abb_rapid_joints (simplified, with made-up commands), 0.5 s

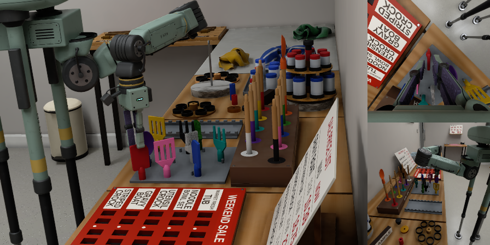R joints -18 108 78 131 68 86 32, 437 -272 120, 0 0 -100, -55 83 0, 19. Torso joints 615. Base. Camera 757 -1766 655, -12 94 -31, 99 10 -8
MoveAbsJ [-17.6,108.5,78.0,131.1,68.1,86.3,31.7], v10, fine, tool0;
g_MoveTo 18.7;
Set_torso [614.8];
Set_base [0.0,0.0,0.0];

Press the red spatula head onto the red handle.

MoveAbsJ [-16.6,105.7,85.7,133.4,75.5,82.0,30.0], v150, fine, tool0;
Set_base [-0.1,0.1,0.0];
